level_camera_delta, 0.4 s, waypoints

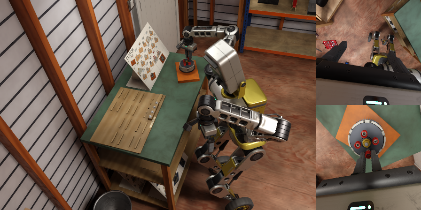R 78 1393 1660, 1 100 -1, -78 1 63, 15. L 93 1060 737, 0 100 0, -24 0 97, 110. Base. Camera 1527, -7 75 66, 100 10 0

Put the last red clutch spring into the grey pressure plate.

R500504500500500500485 L500500500
